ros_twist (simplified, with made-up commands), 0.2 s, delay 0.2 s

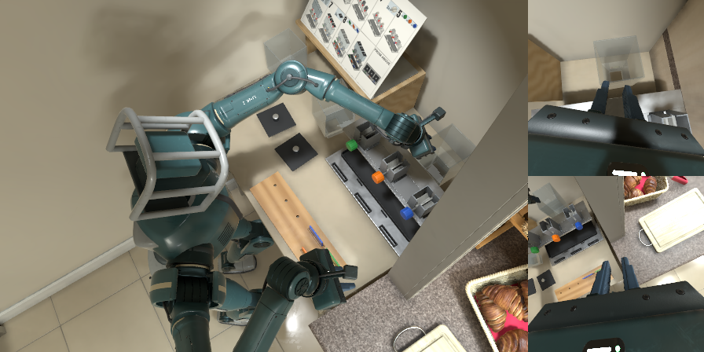R 420 -216 443, 56 14 -82, 25 -97 1, 20. L 703 199 265, 56 20 -81, 20 -98 -10, 26. Base. Camera 342 -406 1392, -9 42 -90, 99 -1 -11

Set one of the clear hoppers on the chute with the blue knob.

right_twist: {linear: {x: 0.000, y: 0.000, z: 0.000}, angular: {x: 0.00, y: 0.00, z: 0.00}}
right_gripper: {position: 0.020}
left_twist: {linear: {x: 0.016, y: 0.073, z: -0.033}, angular: {x: -0.04, y: -0.31, z: 0.57}}
left_gripper: {position: 0.026}
cmd_vel: {linear: {x: 0.000, y: 0.000}, angular: {z: 0.00}}
